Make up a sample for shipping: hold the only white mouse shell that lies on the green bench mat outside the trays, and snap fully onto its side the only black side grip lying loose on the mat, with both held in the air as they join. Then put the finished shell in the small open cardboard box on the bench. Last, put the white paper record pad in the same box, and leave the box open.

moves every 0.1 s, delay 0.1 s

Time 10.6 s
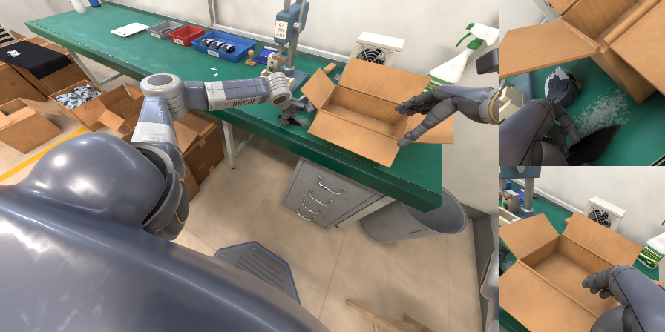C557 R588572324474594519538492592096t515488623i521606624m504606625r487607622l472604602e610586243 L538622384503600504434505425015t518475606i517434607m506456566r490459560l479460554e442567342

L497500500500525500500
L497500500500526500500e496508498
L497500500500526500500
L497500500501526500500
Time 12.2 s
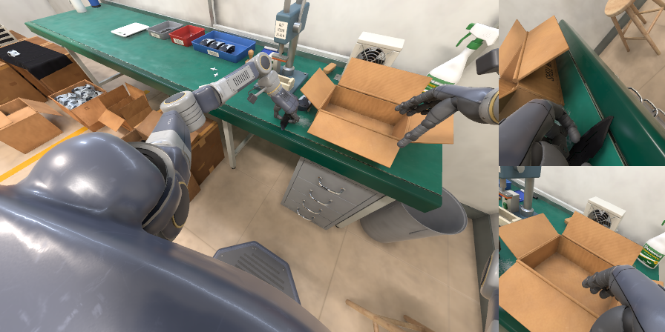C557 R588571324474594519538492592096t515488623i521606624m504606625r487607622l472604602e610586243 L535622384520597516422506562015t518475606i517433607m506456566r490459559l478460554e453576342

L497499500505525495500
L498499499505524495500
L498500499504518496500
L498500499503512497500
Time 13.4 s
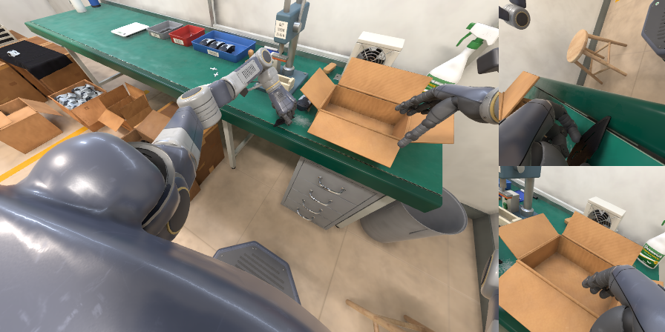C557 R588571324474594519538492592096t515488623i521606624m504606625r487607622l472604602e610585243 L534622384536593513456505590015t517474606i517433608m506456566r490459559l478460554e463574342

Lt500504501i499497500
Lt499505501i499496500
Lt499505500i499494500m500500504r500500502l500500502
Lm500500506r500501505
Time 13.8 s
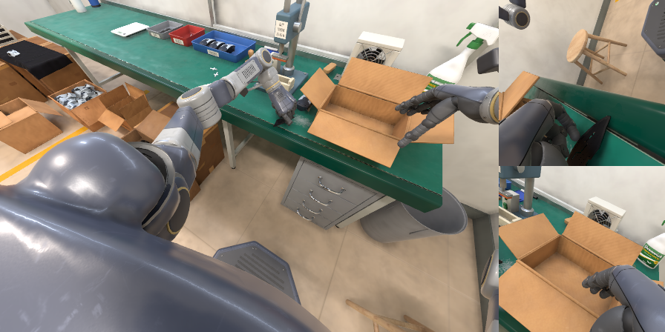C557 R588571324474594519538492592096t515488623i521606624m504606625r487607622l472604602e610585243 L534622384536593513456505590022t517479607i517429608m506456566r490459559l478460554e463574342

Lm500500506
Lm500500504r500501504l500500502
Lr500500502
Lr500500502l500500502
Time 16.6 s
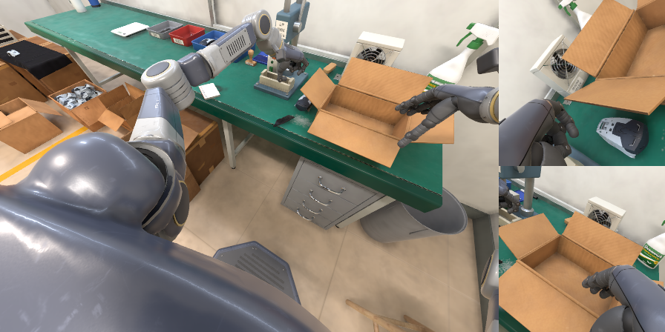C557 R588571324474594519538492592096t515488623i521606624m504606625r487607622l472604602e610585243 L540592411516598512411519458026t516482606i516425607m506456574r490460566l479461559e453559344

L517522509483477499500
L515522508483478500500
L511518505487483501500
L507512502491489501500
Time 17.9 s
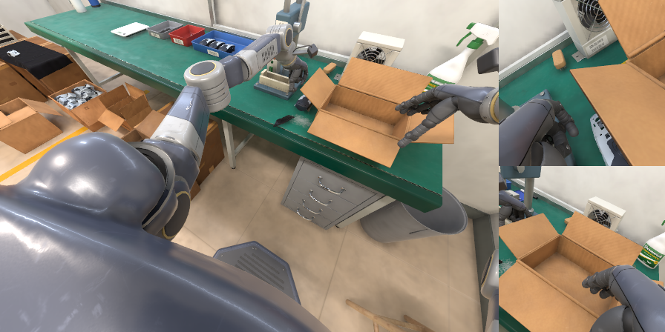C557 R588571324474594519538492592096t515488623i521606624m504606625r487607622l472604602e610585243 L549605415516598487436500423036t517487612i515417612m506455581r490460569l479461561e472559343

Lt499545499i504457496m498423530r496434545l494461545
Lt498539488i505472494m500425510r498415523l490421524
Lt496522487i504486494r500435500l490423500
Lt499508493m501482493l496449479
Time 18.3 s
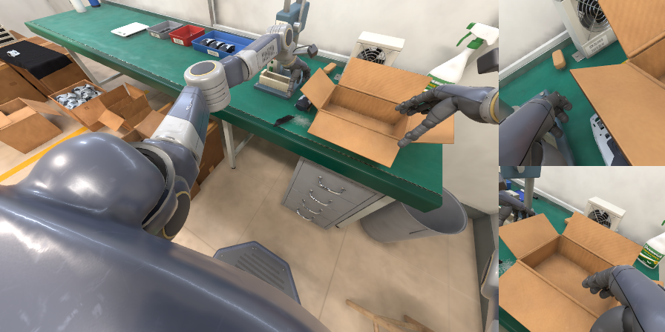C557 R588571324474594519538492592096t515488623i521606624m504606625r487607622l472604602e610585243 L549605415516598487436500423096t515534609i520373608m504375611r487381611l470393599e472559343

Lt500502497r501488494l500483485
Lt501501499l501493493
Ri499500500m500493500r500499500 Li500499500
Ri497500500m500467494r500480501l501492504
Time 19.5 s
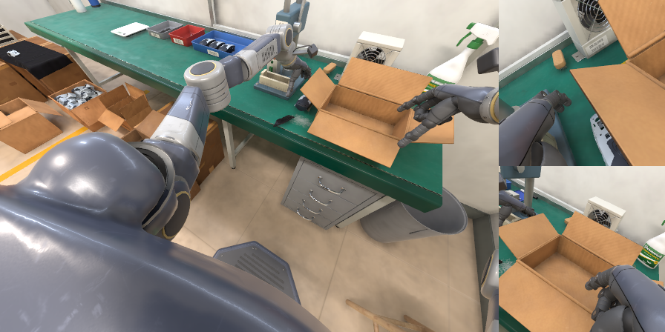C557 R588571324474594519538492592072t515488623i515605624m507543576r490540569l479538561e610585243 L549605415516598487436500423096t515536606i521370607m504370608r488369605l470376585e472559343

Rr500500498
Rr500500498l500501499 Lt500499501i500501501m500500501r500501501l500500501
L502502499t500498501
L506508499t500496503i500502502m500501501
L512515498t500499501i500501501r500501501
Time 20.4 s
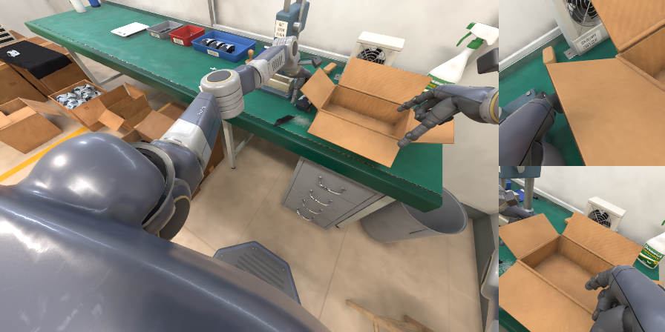C557 R588571324474594519538492592072t515488623i515605624m507543575r490540566l478539560e610585243 L556615414516598487436500423096t515534608i521373609m504372609r488371606l470377585e483564340

L503508496i500499500
L500504497
hold
L499499498
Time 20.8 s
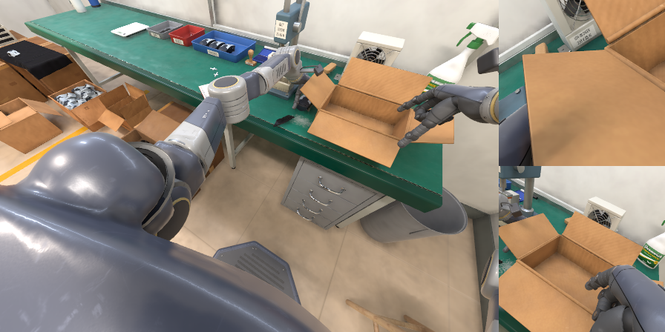C557 R588571324474594519538492592072t515488623i515605624m507543575r490540566l478539560e610585243 L558619413516598487436500423096t515534608i521372609m504372610r488371606l470377585e483566339

hold
hold
hold
hold
L498499497
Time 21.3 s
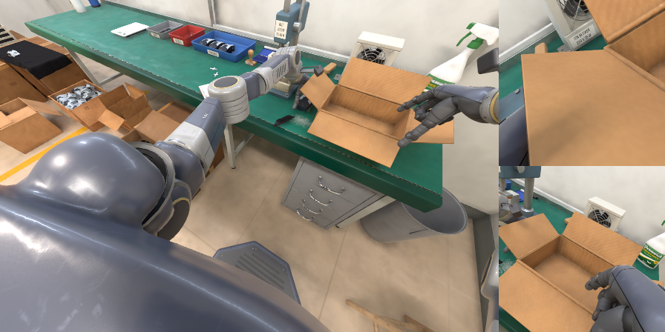C557 R588571324474594519538492592072t515488623i515605624m507543575r490540566l478539560e610585243 L558618413516598487436500423096t515534608i521372609m504372610r488371606l470377585e484566339

L498499496
L498499497
hold
hold
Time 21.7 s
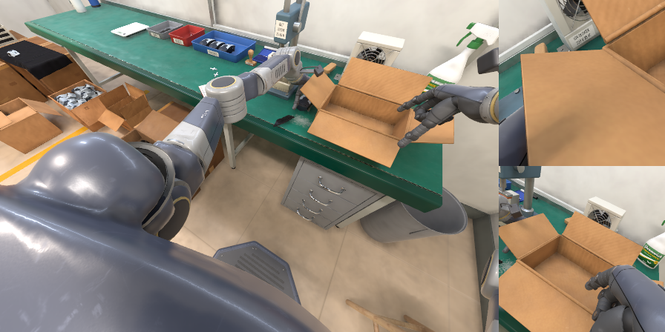C557 R588571324474594519538492592072t515488623i515605624m507543575r490540566l478539560e610585243 L558618413516598487436500423096t515534608i521372609m504372610r488371606l470377585e482566340

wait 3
Lt500501500i500502501r500501501l500499499
Lt500497504i500506505m500505504r500505504l501502503
hold
Lt500495504i500505504m500505504r500505504l501504504
Lt500496503i500506504m500504504r500505504l501504504
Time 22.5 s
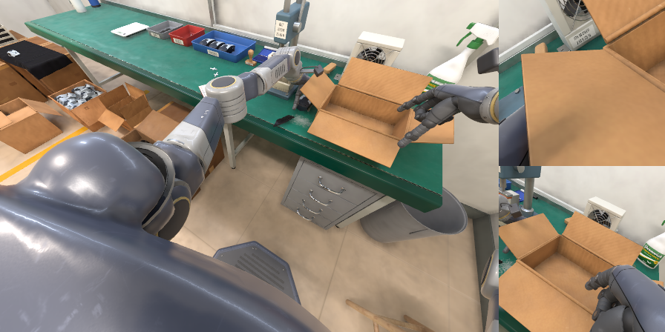C557 R588571324474594519538492592072t515488623i515605624m507543575r490540566l478539560e610585243 L558618413516598487436500423096t515532611i521377613m504376613r488375610l470379588e482566340

Li500505504m500504504r500505504l501504504
Li500505504m500505504r500505504l501502502
Lt500498502i500499500m500506504r500505504l501503503
Lt500497502m500506504r500505503l500503503
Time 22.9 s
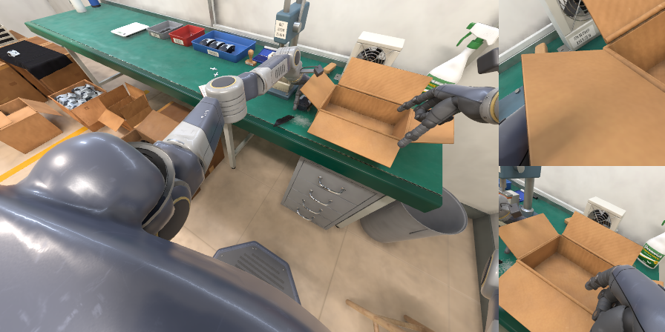C557 R588571324474594519538492592072t515488623i515605624m507543575r490540566l478539560e610585243 L558618413516598487436501423096t515528614i521382617m504381618r488381614l472383592e482566340

Lt500496502i500498498m500505503r500506503l500503503
Lt500496502m500505503r500506503l500504504
Lt500495502m500506503l500505504
Lt500496503r500503503l500505504
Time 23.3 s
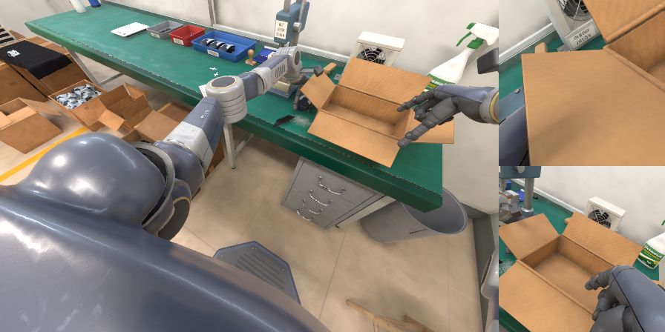C557 R588571324474594519538492592072t515488623i515605624m507543575r490540566l478539560e610585243 L558618413516598487436500423096t515524616i521380615m504387622r488388618l472387596e482566340

Lt500496502m500505503r500503502l500505504
Lt500497502m500506502r500504502l500508505
Lt500502499r500506501
Lt500493502i500505502m500504500r499499500l500500499
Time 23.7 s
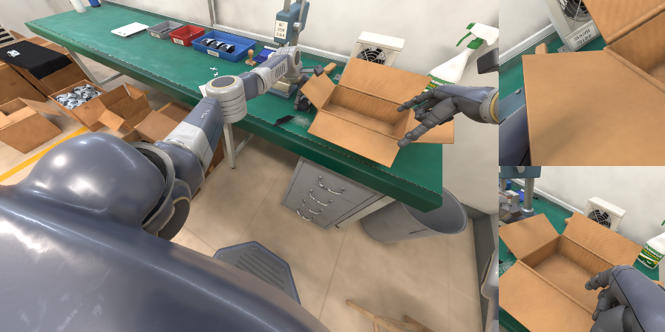C557 R588571324474594519538492592072t515488623i515605624m507543575r490540566l478539560e610585243 L558618413516598488436501423096t515520619i521380615m504390624r488392621l472396602e482566340

Lt500477506i500512505m500508501l500496498
Lt501460506i499519507m500512501
Lt501462505i499518506m500515502
Lt501462503i499521507m500517502r500502501l500502501
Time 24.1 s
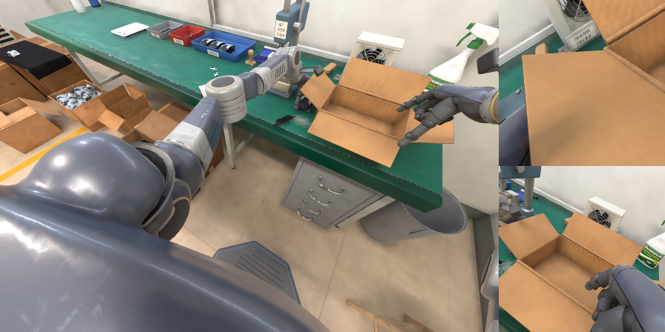C557 R588571324474594519538492592072t515488623i515605624m507543575r490540566l478539560e610586243 L558618413516598487436501423096t515513621i521384617m504391624r487391621l472393601e482566340

Li499522507m500518503r500503501
Lt501464502i498523507m501517502l500502502
Lt501462501i498523507r500504500l500502502
Lt501455501i498530509m502516498r500508500l500506504
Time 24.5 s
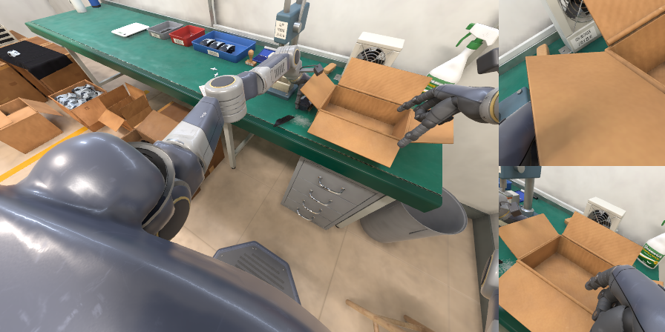C557 R588571324474594520538492592072t515488623i515605624m507543575r490540566l478539560e610586243 L558617414517598488437501423095t515505624i522388619m503403626r487393622l472395602e482566341

L501505498t501455501i498530509r500510500l501508504
hold
Lt502456499m502510499r500504500
hold
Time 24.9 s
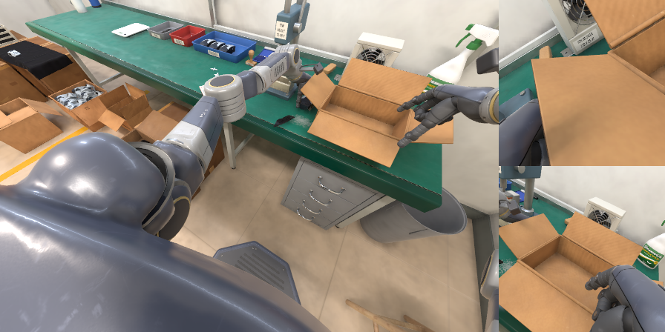C557 R589571324474594520538492592072t515488623i515605624m507543575r490540566l478539560e610586244 L558616414517598489437502423082t515498626i523389622m503413625r487403622l473405607e482565341

hold
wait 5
L502509496498501502500
hold
hold
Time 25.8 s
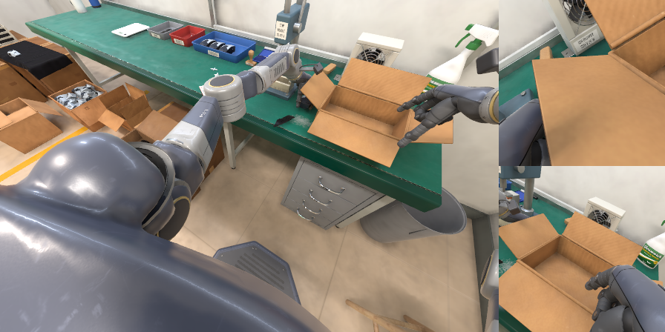C557 R589571324474594520538492592072t515488623i515605624m507543575r490540566l478539560e610586244 L558616414517598489437502423082t515499626i523390622m503414625r487404622l473406607e483565341

hold
hold
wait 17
L498509493e493498502
L495509490t501469500i497524506m501502500e482501504
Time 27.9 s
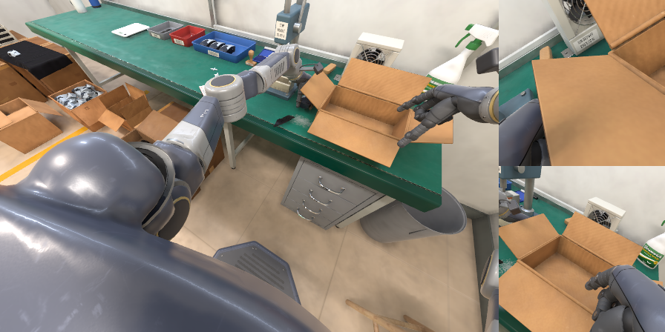C557 R589571324474594520538492592072t515488623i515605624m507543575r490540566l478539560e610586244 L558616414517598489437502423082t515499626i523390622m503414625r487404622l473405607e480565341

L493508488t501478501i498521506m501500500e482501505
L492508487t500486500i498520506m501499500e483502503
L491507486t500491500m502502500r500501500l499500500
L491507486t500493499i497521507m501501500r500503500l499501500
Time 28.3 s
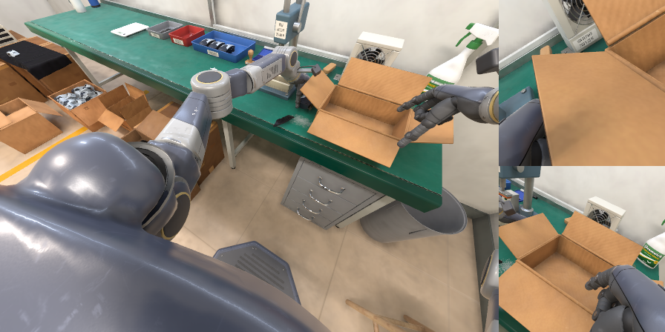C557 R588572324473594519538492592072t515488623i515605624m507543575r490540566l478539560e610586243 L554616411518598490437503422078t515491627i524385620m503411625r487404622l473405607e470564343

L493507490t500495499
Lt501495500i497520507
Lm501501500r500502500l500499500
Lt501495500
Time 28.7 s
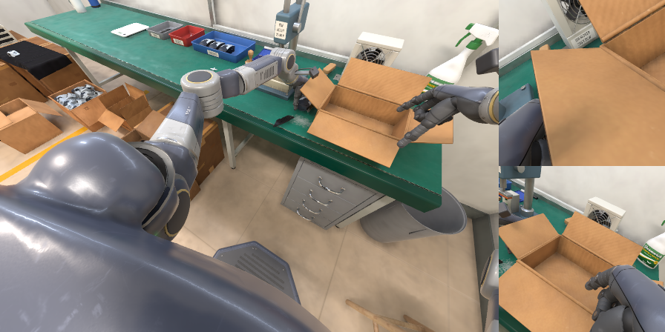C557 R588572324474594519538492592072t515488623i515605624m507543575r490540566l478539560e610586243 L553616409518598489437503423079t515493626i524385620m503412625r487407622l473409609e467564343

Lt500495500
hold
Lt500495500r500501500
L499500499500500500500
Lt500495500
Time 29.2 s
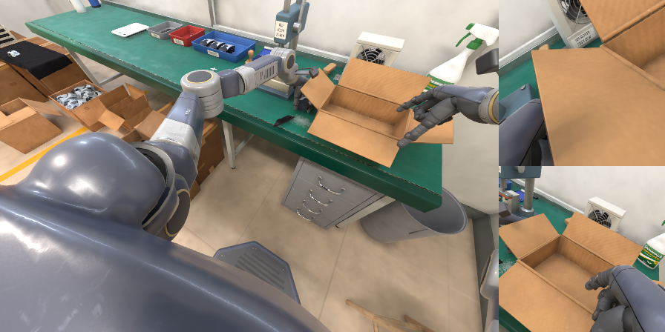C557 R588572324473594519538492592072t515488623i515605624m507543575r490540566l478539560e610586243 L553616409518598489437503423080t515494626i524386621m503412625r487409622l473408608e467565344

Lm500501500
hold
hold
L499499499500500500500
hold
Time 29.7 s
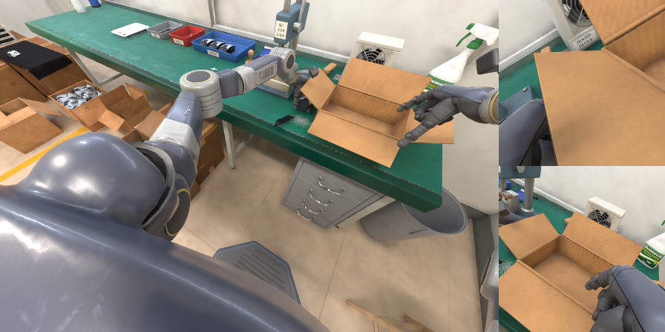C557 R588572324474594519538492592072t515488623i515605624m507543575r490540566l478539560e610586243 L553616409519598490437505423079t515496626i523391623m504413625r487409622l473408608e466564343

Lt500495500
Lt500499500i499508503m500499501
L500499499500500500500
Lm500499500
hold
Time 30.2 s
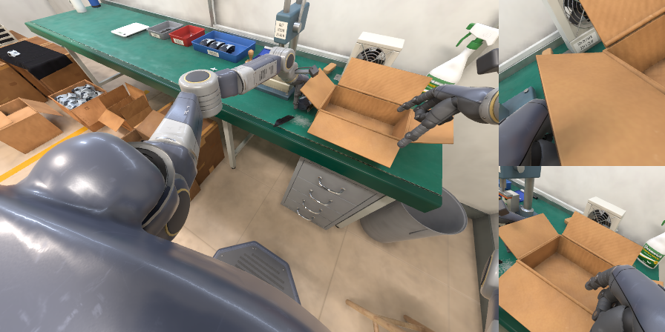C557 R588572324474594519538492592072t515488623i515605624m507543575r490540566l478539560e610586243 L554615409520598491437506423079t515498625i522396625m504412626r487409622l473408608e466564343

hold
Lt500496500i500504501
Lt500498500i500502501
Lt500499500i500499500
Lt500501500i500498499m500498500r500498500l500499499
Lt500503500i500498499m500497500r500497500l500497499
Lt500504500i500497498m500495500r500495500l500496498
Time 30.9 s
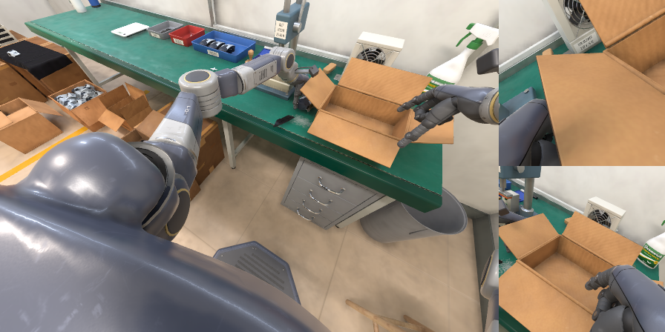C557 R588572324474594519538492592072t515488623i515605624m507543575r490540566l478539560e610586243 L553615409520598491437506423082t514499625i522393624m504411625r487408622l473408608e466564343

Lt500509499i500493496m500488500r500488500l500490495
Lt501518494i499485490m500476496r500480496l500488493
L499499499t501522491i499480485m500475492r500476491l499478485
Lt499524486i499483487m500473485r500478487l497477482
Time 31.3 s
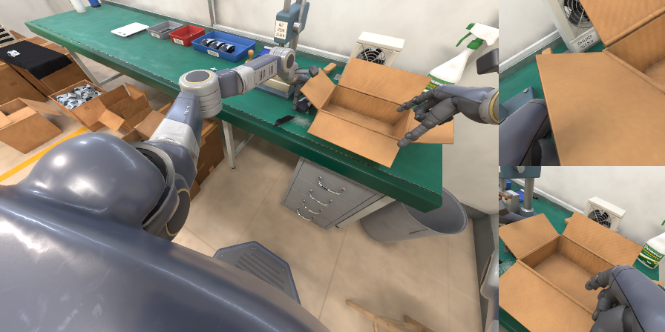C557 R588572324474594519538492592072t515488623i515605624m507543575r490540566l478539560e610586243 L553615409520598491437505423096t515512623i521383617m504394624r487392620l473399604e466564343

Lt497518488
Lt499510491i500497497r500491493
Lt501504496i500501501r500495496
Ll499496496
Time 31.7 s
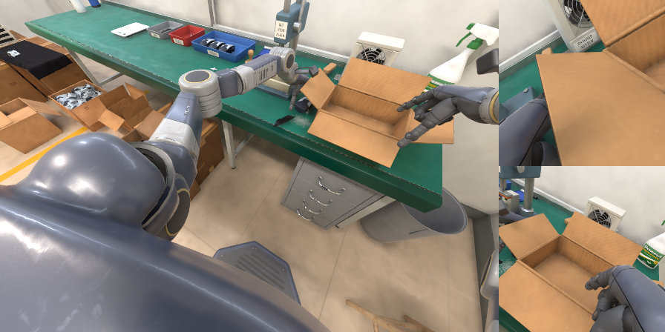C557 R588572324474594519538492592072t515488623i515605624m507543575r490540566l478539560e610586243 L553615409520598491437505423096t513534609i521370607m504372610r487373608l471380589e466564343

Li500502502
hold
hold
hold
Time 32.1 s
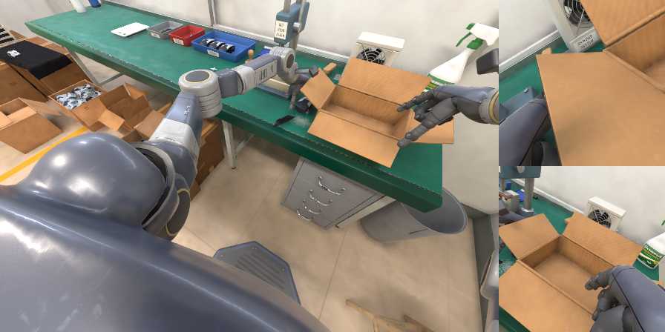C557 R588572324474594519538492592072t515488623i515605624m507543575r490540566l478539560e610586243 L553615409520598491437505423096t515534608i521372609m504372610r487371606l470377585e466564343

Lt500500499
L500500499
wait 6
L491497500499500502500
L482494500497500504500
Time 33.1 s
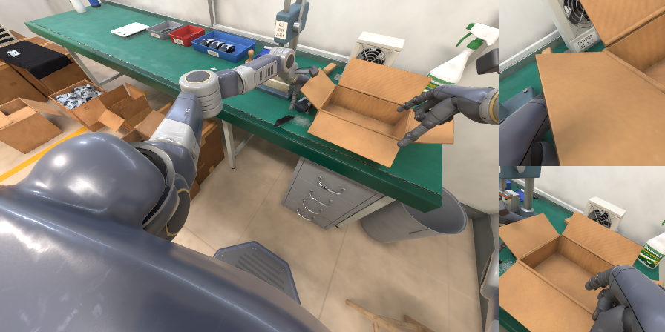C557 R588572324474594519538492592072t515488623i515605624m507543575r490540566l478539560e610586243 L553615409519598490437505423096t515534608i521372609m504372610r487371606l470377585e466564343

L478485502
L481479503499501501500
L488485502
L496495500
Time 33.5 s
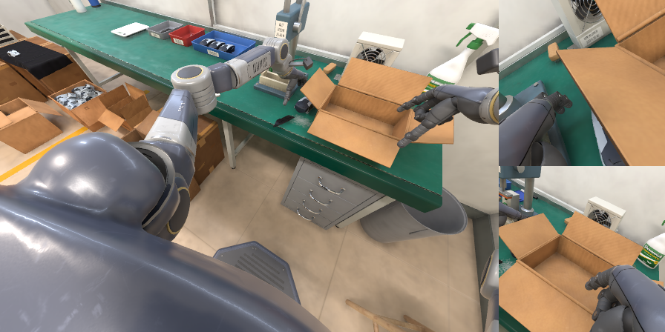C557 R588572324474594519538492592072t515488623i515605624m507543575r490540566l478539560e610586243 L545609411516598488436501423096t515534608i521372609m504372610r487371606l470377585e462561344

hold
hold
hold
hold
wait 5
